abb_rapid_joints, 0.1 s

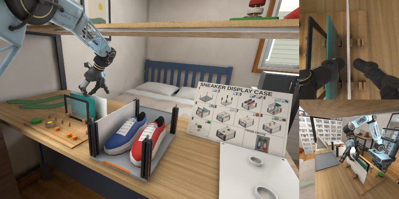R joints 10 30 41 90 12 63 14, 669 353 156, -15 48 -87, 98 15 -8, 13, tips 0 -19 176, 30 124 157, 0 17 178, -30 125 157. Torso joints 271. Base. Camera 240 -482 421, 73 61 -31, 65 -76 6
MoveAbsJ [10.1,29.9,41.2,89.5,11.6,62.5,13.8], vmax, fine, tool0;
g_MoveTo 13.4;
Set_thumb [0.0,-19.3,175.8];
Set_index [30.3,124.4,157.3];
Set_middle [0.0,17.3,178.1];
Set_ring [-30.3,124.6,157.1];
Set_torso [271.3];
Set_base [0.0,0.0,0.0];

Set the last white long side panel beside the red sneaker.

MoveAbsJ [9.7,31.0,40.8,89.3,11.3,62.8,14.1], vmax, fine, tool0;
g_MoveTo 13.2;
Set_thumb [0.0,-19.2,175.9];
Set_index [30.3,124.5,157.6];
Set_middle [0.0,18.0,178.1];
Set_ring [-30.3,124.6,157.2];
Set_base [-0.1,0.0,0.0];
